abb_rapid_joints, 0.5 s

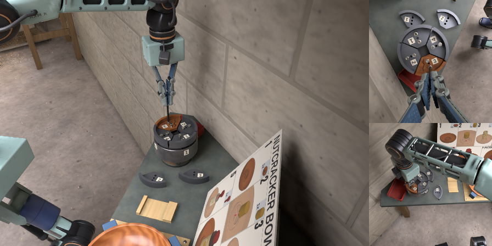R joints 0 37 50 79 -28 77 110, 496 286 189, 0 0 -100, -86 -50 0, 4. Torso joints 243. Base. Camera 670 -415 674, -14 77 -62, 99 16 -1
MoveAbsJ [-0.2,36.5,50.2,78.6,-28.1,77.4,110.4], vmax, fine, tool0;
g_MoveTo 3.6;
Set_torso [243.5];
Set_base [0.0,0.0,0.0];

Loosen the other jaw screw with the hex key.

MoveAbsJ [6.4,42.1,63.7,79.4,-37.5,80.6,53.9], vmax, fine, tool0;
g_MoveTo 0.0;
Set_base [0.0,0.2,0.0];
